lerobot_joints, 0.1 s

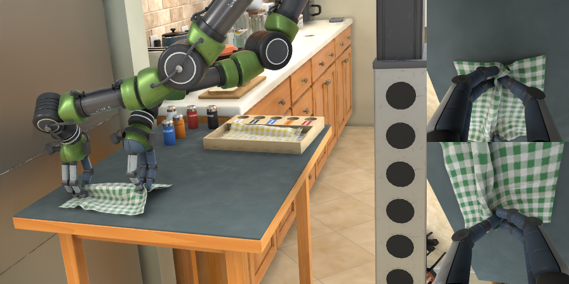R joints -45 29 58 38 -54 124, 475 276 40, 1 14 -99, -4 -99 -14, 0, tips 0 -5 143, 12 6 145, -12 7 145. L joints 13 36 45 38 -91 74, 649 283 16, 0 2 -100, -1 -100 -2, 0, tips 0 7 143, 12 -7 145, -12 -6 144. Torso joints 737. Base. Camera -188 1393 525, 37 -88 -29, -93 -36 -9
{"right_j1.pos": -45.5, "right_j2.pos": 28.9, "right_j3.pos": 58.0, "right_j4.pos": 37.9, "right_j5.pos": -54.2, "right_j6.pos": 124.0, "right_grip.pos": 0, "right_thumb_x.pos": 0.0, "right_thumb_y.pos": -5.2, "right_thumb_z.pos": 142.6, "right_index_x.pos": 11.5, "right_index_y.pos": 5.6, "right_index_z.pos": 144.9, "right_middle_x.pos": -11.5, "right_middle_y.pos": 7.3, "right_middle_z.pos": 144.7, "left_j1.pos": 12.6, "left_j2.pos": 35.5, "left_j3.pos": 45.2, "left_j4.pos": 37.5, "left_j5.pos": -90.7, "left_j6.pos": 73.7, "left_grip.pos": 0, "left_thumb_x.pos": 0.0, "left_thumb_y.pos": 6.9, "left_thumb_z.pos": 142.7, "left_index_x.pos": 11.5, "left_index_y.pos": -6.8, "left_index_z.pos": 144.6, "left_middle_x.pos": -11.5, "left_middle_y.pos": -6.4, "left_middle_z.pos": 144.3, "t1.pos": 736.9, "forward.pos": 0.0, "left.pos": 0.0, "turn_left.pos": 0.0}

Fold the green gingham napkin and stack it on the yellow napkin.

{"right_j1.pos": -45.6, "right_j2.pos": 28.6, "right_j3.pos": 59.1, "right_j4.pos": 37.5, "right_j5.pos": -54.8, "right_j6.pos": 124.7, "right_grip.pos": 0, "right_thumb_x.pos": 0.0, "right_thumb_y.pos": 4.8, "right_thumb_z.pos": 137.6, "right_index_x.pos": 11.5, "right_index_y.pos": -2.7, "right_index_z.pos": 141.8, "right_middle_x.pos": -11.5, "right_middle_y.pos": -0.6, "right_middle_z.pos": 141.5, "left_j1.pos": 12.6, "left_j2.pos": 35.0, "left_j3.pos": 47.0, "left_j4.pos": 37.6, "left_j5.pos": -91.7, "left_j6.pos": 74.4, "left_grip.pos": 0, "left_thumb_x.pos": 0.0, "left_thumb_y.pos": -2.0, "left_thumb_z.pos": 137.9, "left_index_x.pos": 11.5, "left_index_y.pos": 0.9, "left_index_z.pos": 141.4, "left_middle_x.pos": -11.5, "left_middle_y.pos": 0.0, "left_middle_z.pos": 141.3, "t1.pos": 736.9, "forward.pos": 0.0, "left.pos": 0.0, "turn_left.pos": 0.0}
